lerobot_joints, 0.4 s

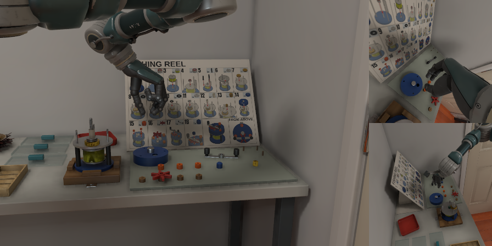R joints 98 58 -110 100 -121 95 -57, 544 -355 156, 1 0 -100, 20 -98 1, 14, tips 15 32 124, 24 62 125, 6 62 125, -10 40 66, -21 39 60. Torso joints 768. Base. Camera -369 -321 361, 96 -14 -26, -14 -99 1
{"j1.pos": 97.7, "j2.pos": 57.6, "j3.pos": -110.0, "j4.pos": 100.2, "j5.pos": -120.8, "j6.pos": 95.3, "j7.pos": -57.4, "grip.pos": 15, "thumb_x.pos": 15.0, "thumb_y.pos": 32.4, "thumb_z.pos": 124.1, "index_x.pos": 23.6, "index_y.pos": 61.6, "index_z.pos": 125.1, "middle_x.pos": 5.9, "middle_y.pos": 61.6, "middle_z.pos": 125.1, "ring_x.pos": -9.6, "ring_y.pos": 39.9, "ring_z.pos": 65.7, "little_x.pos": -21.2, "little_y.pos": 38.8, "little_z.pos": 59.8, "t1.pos": 768.4, "forward.pos": 0.0, "left.pos": 0.0, "turn_left.pos": 0.0}

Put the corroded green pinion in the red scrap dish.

{"j1.pos": 104.7, "j2.pos": 41.1, "j3.pos": -115.3, "j4.pos": 90.8, "j5.pos": -89.0, "j6.pos": 110.6, "j7.pos": -14.8, "grip.pos": 15, "thumb_x.pos": 15.0, "thumb_y.pos": 32.0, "thumb_z.pos": 124.2, "index_x.pos": 24.4, "index_y.pos": 61.3, "index_z.pos": 125.3, "middle_x.pos": 5.9, "middle_y.pos": 61.7, "middle_z.pos": 125.1, "ring_x.pos": -9.7, "ring_y.pos": 39.9, "ring_z.pos": 65.4, "little_x.pos": -21.0, "little_y.pos": 38.8, "little_z.pos": 60.0, "t1.pos": 768.3, "forward.pos": 0.0, "left.pos": 0.0, "turn_left.pos": 0.0}
